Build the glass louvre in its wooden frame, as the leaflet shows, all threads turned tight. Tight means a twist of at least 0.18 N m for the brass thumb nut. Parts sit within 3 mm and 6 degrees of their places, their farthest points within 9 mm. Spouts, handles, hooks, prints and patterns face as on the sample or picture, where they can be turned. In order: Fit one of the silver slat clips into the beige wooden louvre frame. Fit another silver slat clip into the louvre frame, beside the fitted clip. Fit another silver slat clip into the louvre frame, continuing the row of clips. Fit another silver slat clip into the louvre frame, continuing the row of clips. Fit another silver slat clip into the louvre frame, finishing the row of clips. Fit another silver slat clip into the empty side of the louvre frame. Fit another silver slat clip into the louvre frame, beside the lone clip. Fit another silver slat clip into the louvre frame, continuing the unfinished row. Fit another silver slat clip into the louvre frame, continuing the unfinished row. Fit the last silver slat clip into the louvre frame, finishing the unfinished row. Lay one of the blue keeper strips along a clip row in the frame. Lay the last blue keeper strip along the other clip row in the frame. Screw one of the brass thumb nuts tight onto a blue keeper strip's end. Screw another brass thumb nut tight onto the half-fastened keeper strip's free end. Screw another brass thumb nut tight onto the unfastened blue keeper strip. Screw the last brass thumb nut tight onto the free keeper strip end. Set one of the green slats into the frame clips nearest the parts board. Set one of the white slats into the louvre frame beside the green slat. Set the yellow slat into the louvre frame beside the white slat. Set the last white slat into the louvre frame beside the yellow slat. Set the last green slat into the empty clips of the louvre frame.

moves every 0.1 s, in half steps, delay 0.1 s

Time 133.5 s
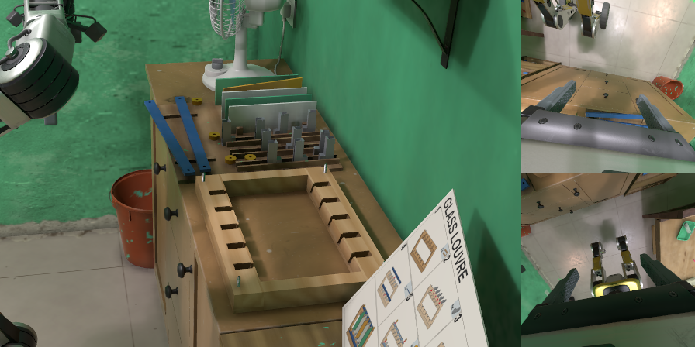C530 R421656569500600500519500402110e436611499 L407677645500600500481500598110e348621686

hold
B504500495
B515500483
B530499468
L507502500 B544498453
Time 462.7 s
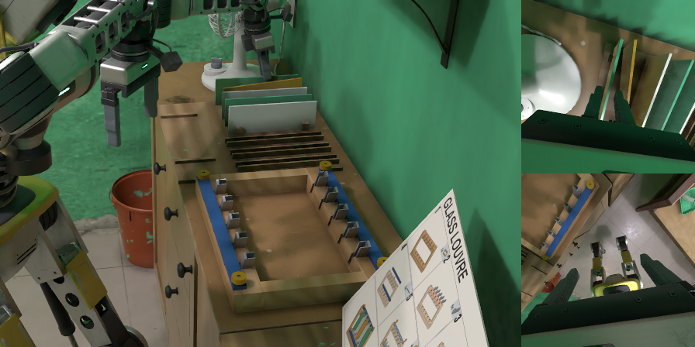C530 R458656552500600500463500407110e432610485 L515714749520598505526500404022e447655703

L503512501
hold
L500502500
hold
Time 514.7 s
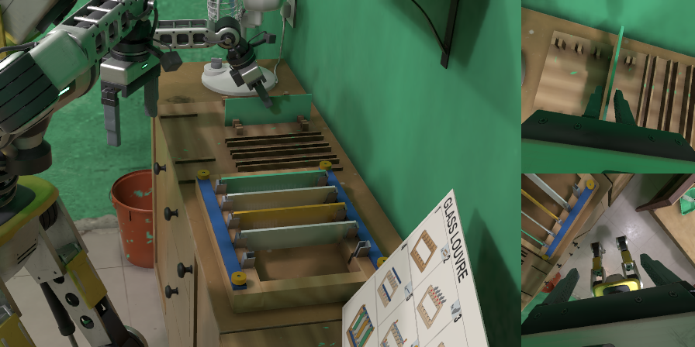C530 R458656552500600500463500407110e433610485 L517718718548587513525500403022e419673701

L500500500500500500477
hold
hold
hold
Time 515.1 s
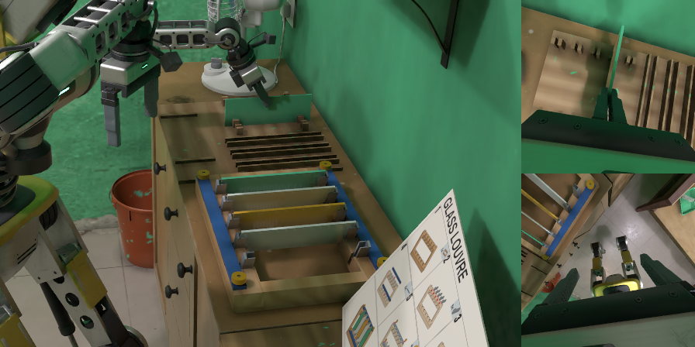C530 R458656552500600500463500407110e433610485 L517718718548587513526500403004e419673701

L500496500
L500482500
L501462497
L502430489e508488504
L504410473503500501500e513486506
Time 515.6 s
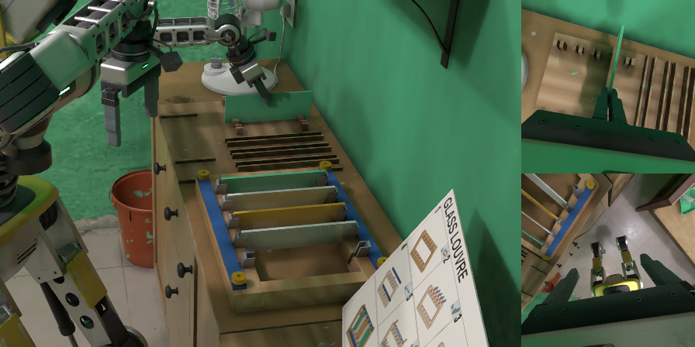C530 R458656552500600500463500407110e433610485 L517715718548587513526500403004e419672702

L509420441506500501500e519484507
L512446413507500500500e523484506
L514470395508500502500e531484506
L513486390507500503500e542482505
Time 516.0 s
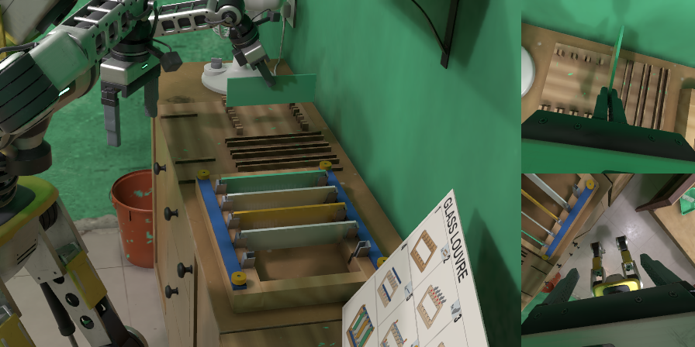C530 R458656552500600500463500407110e432610485 L518699706547587516526503403004e422669703

L514496387507502503500e549478505
L512498388508502502500e560472503
L514496387508500502500e575466500
L515496389506500501500e588464492
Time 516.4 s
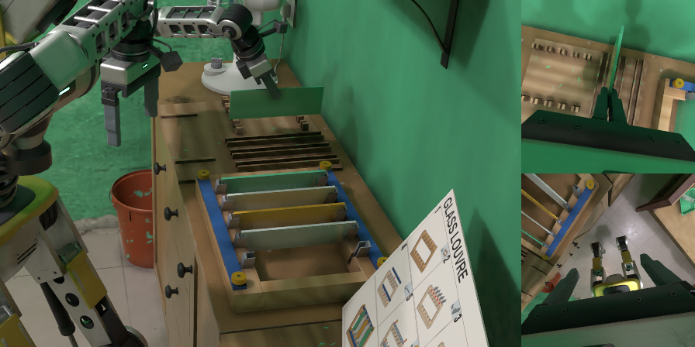C530 R458656552500600500463500407110e433610485 L521698683546586521525510404004e433664704

L515496389506500501500
L513494390508500502500
L512494388508500502500
L514494387508502502500
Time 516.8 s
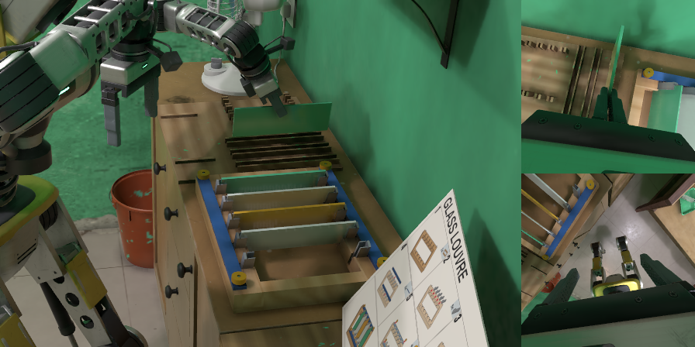C530 R458656552500600500463500407110e433610485 L524697659545586526525515404004e454654701

L514494387507502503500
L514494387507500503500
L514494387507500500500
L514496387507502500500e586464392
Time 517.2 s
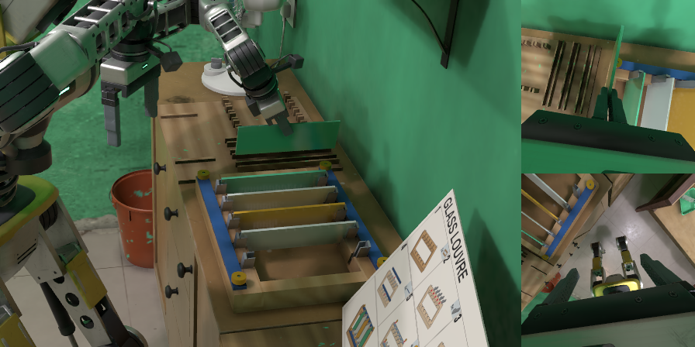C530 R458656552500600500463500407110e433610485 L527696635543585530525521405004e478644686

L514496387508502502500e575466385
L514492387508500502500
L513494386508500502500
L514494387507502503500
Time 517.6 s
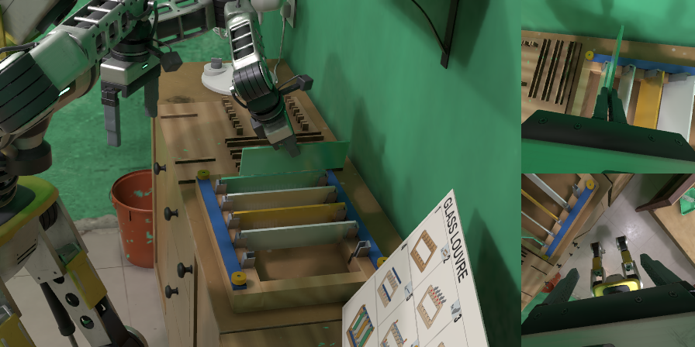C530 R458656552500600500463500407110e433610486 L530696611542583536524528407004e494637662

L514494387506502501500
L514494387507502500500
L514496387508502502500
L514494387508502502500
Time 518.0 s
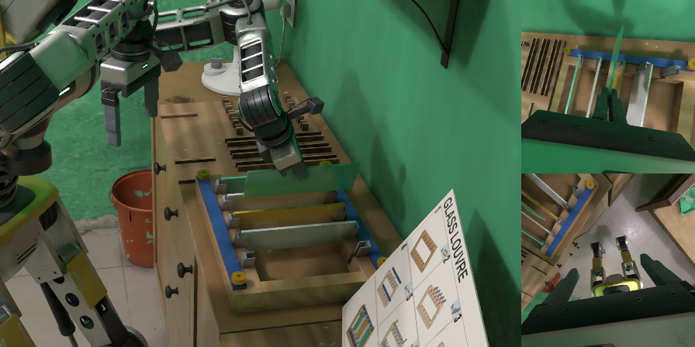C530 R458656552500600500463500407110e433610486 L533695587541582540524533409004e501637636

L512494388507502500500
L513494390507502500500
L515498396507500500500
L513504405507500500500
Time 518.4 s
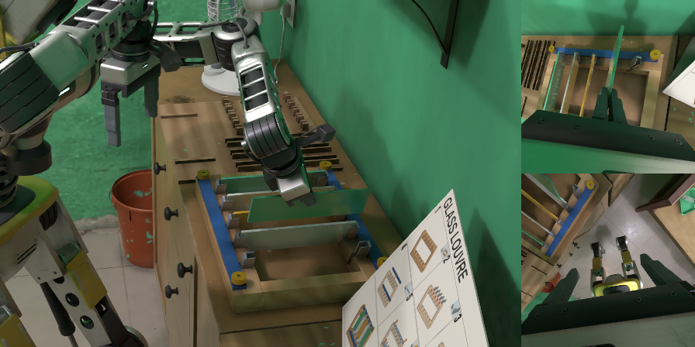C530 R458656552500600500463500407110e433610486 L536694564540580545522539411004e498639609

L509516434
L503530472503502498500
L503530498502502499500
L501518504
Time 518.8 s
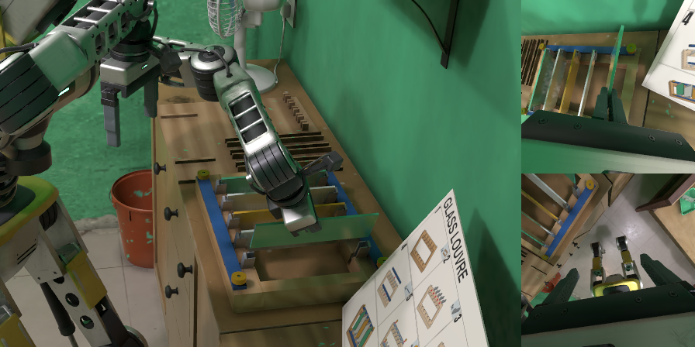C530 R458656552500600500463500407110e432610485 L537698549539579548522542412004e490645590

L501506504
hold
hold
hold
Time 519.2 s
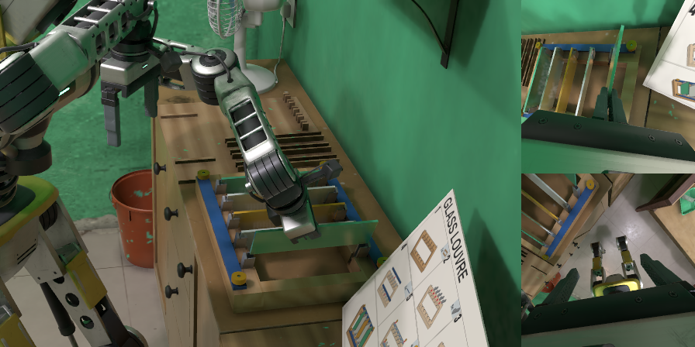C530 R458656552500600500463500407110e432610485 L537701550539579548522542412004e491647591

hold
L498500501
L497502502
L495504503
L496506505
L499508506
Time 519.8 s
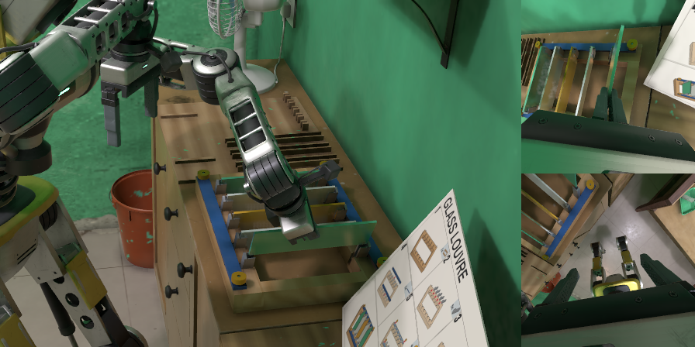C530 R458656552500600500463500407110e432610485 L536702550539579547522542412004e491647591

L499510506
L498510504
L498508504
L498508504
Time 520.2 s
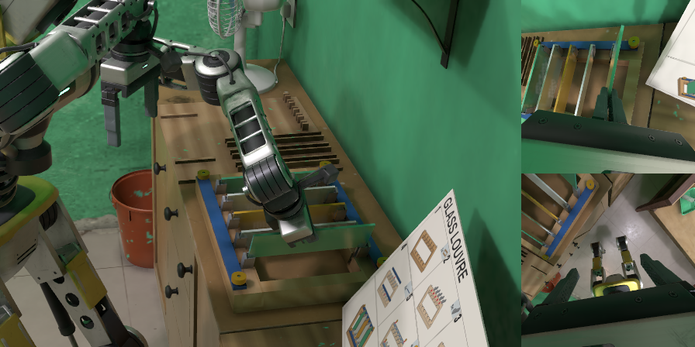C530 R458656552500600500463500407110e432610485 L536704551539579547522542412004e492647593

L499508506
L499510506
L499510506
L498510504
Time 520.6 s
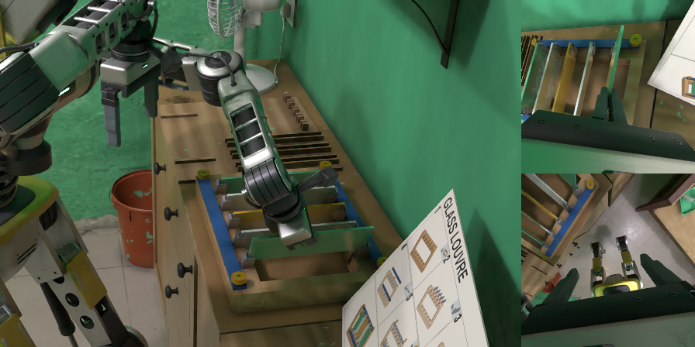C530 R458656552500600500463500407110e432610485 L536706552540579547522542412004e493648594

L498508504
L498508504
L499508506
L499508506
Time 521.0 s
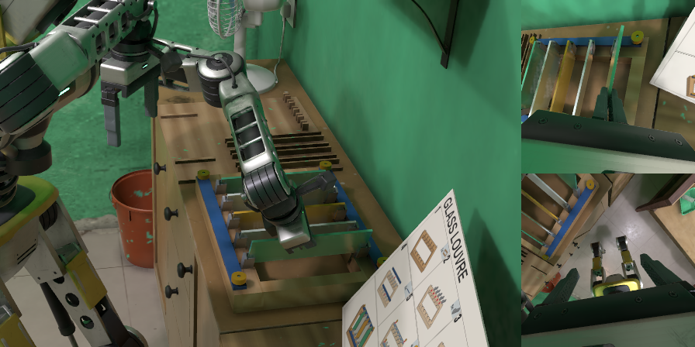C530 R458656552500600500463500407110e432610485 L536708553539579548522542412004e493649594

L498508504
L498508504
L498510504
L499510506
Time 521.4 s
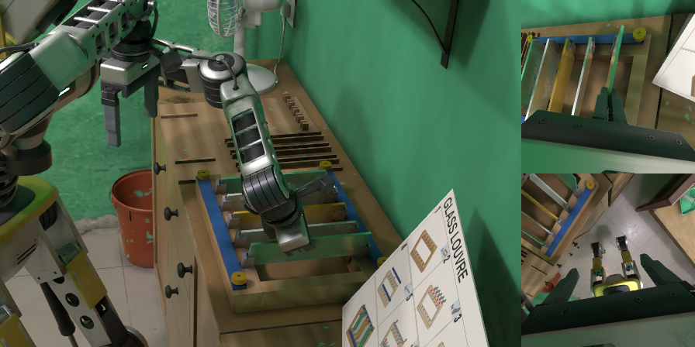C530 R458656552500600500463500407110e432610485 L536710554540579547522542412004e494650595

L499510506
L499508506
L498508504
L498508504
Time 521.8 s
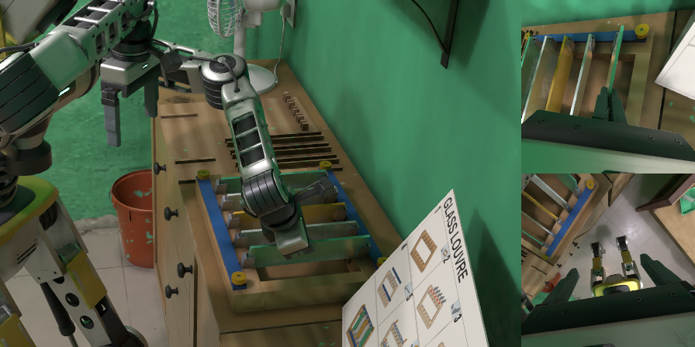C530 R458656552500600500463500407110e432610485 L535713556539579547522542412004e494651596

L498508504
L499508506
L498506504
L498504504
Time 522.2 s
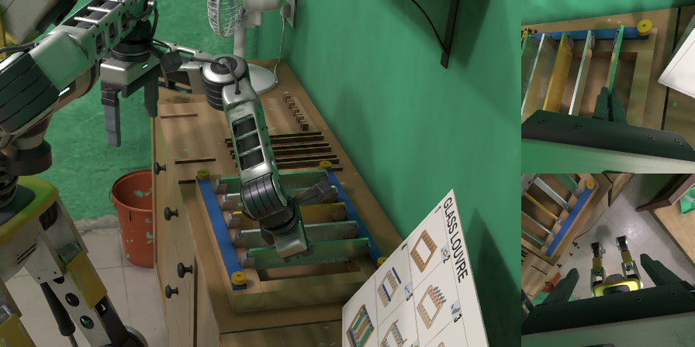C530 R458656552500600500463500407110e432610485 L535715557539579547522542412004e495652597

L499504503
L499506503
L499506503
L498506504
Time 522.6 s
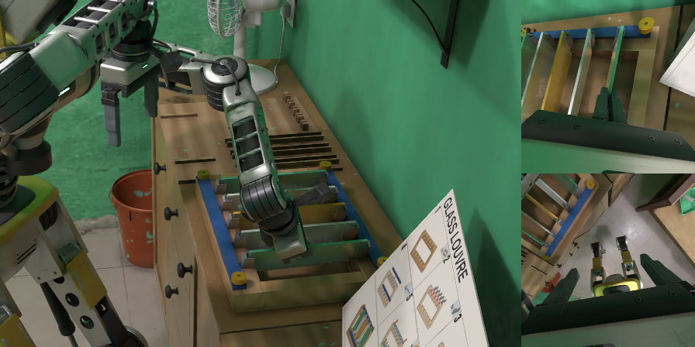C530 R458656552500600500463500407110e432610485 L535716557540579547522542412004e495653598

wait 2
L498502501
L500500500501500502510
hold
L500500500500500500500
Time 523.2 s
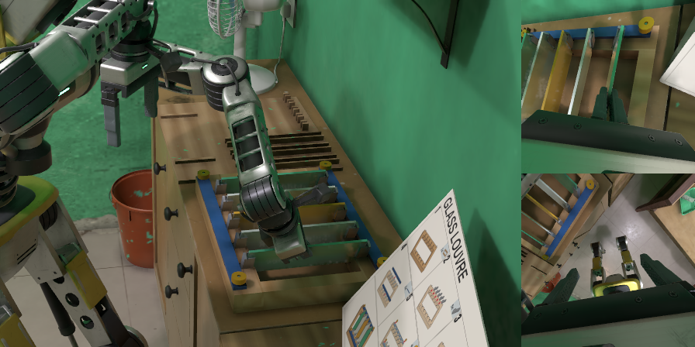C530 R458656552500600500463500407110e432610485 L535716557539579548522542412014e495653598

hold
L502496499
L501486494
L501470487
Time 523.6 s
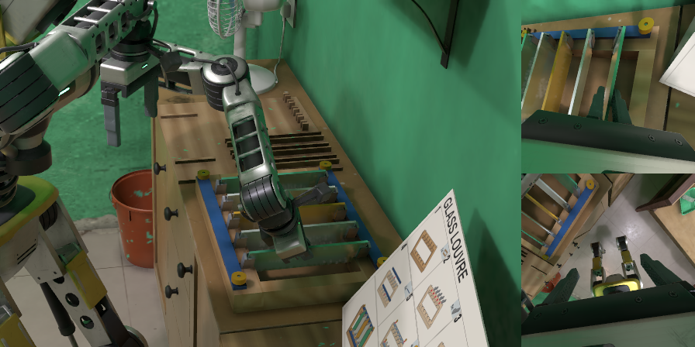C530 R458656552500600500463500407110e432610485 L535716557540579548522542412014e495653598

L496446476
L486426468
L459424467e486452486
L435432474500500500516e484436487
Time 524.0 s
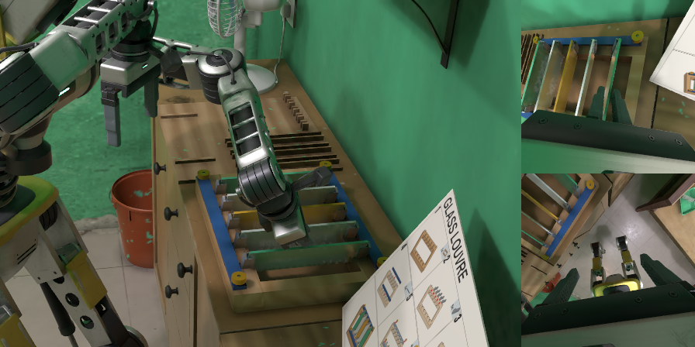C530 R458656552500600500463500407110e432610485 L533703552540579547522542412014e493648595

L423438479e479428487
L427444481e474432486
L443460487e477448487
L464474493
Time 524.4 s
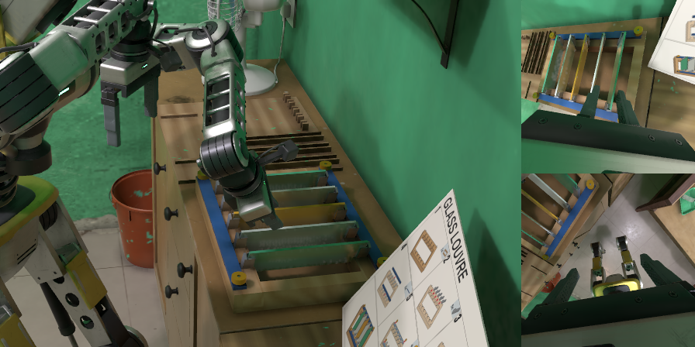C530 R458656552500600500463500407110e432610485 L518691547540579547522542412030e489634592

L483488497
hold
L499500498
hold
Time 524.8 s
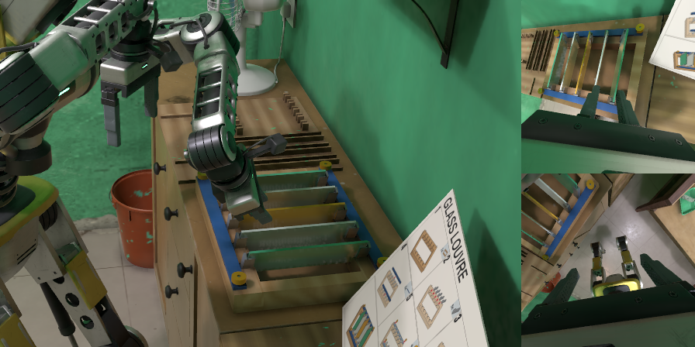C530 R458656552500600500463500407110e432610485 L514689547540579547522542412030e487630591

hold
hold
hold
hold
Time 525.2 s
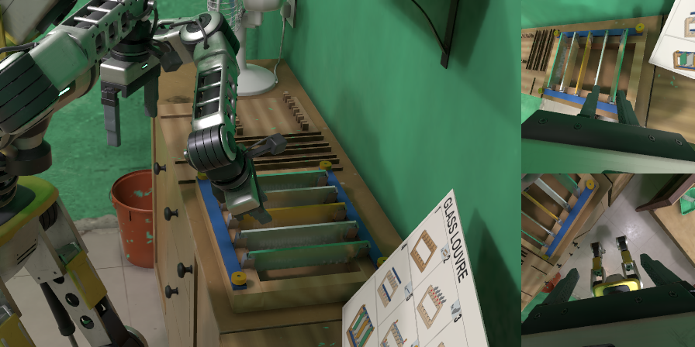C530 R458656552500600500463500407110e432610485 L514688546540579547522542412030e487630591

hold
hold
hold
hold
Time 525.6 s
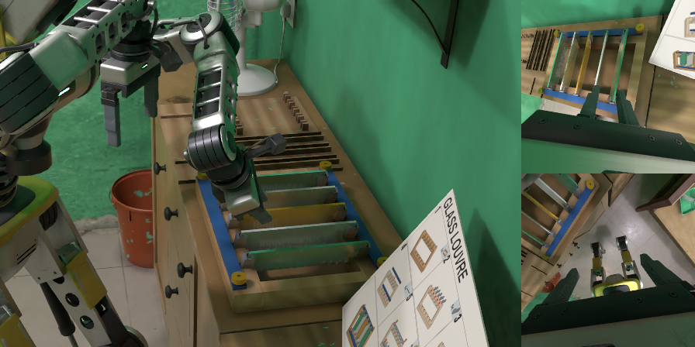C530 R458656552500600500463500407110e432610485 L514688546540579547522542412030e487630591

done
